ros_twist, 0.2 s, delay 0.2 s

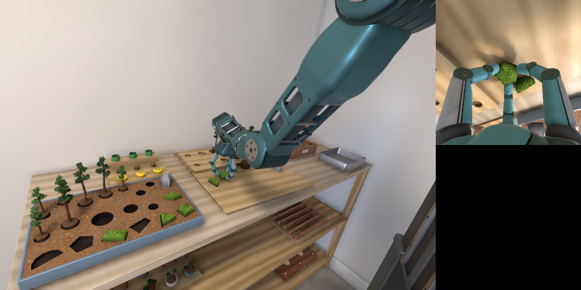R 440 -330 42, 0 0 -100, -5 100 0, 37, tips 0 -28 152, 23 13 151, -23 13 152. Base. Camera 94 365 477, 46 -81 -37, -84 -53 10

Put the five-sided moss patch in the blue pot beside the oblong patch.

twist: {linear: {x: 0.040, y: 0.179, z: 0.060}, angular: {x: 0.01, y: 0.04, z: 0.27}}
gripper: {position: 0.022}
thumb: {thumb_x: 0.000, thumb_y: 0.000, thumb_z: 0.000}
index: {index_x: 0.000, index_y: 0.000, index_z: 0.000}
middle: {middle_x: 0.000, middle_y: 0.000, middle_z: 0.000}
cmd_vel: {linear: {x: 0.000, y: 0.000}, angular: {z: 0.00}}
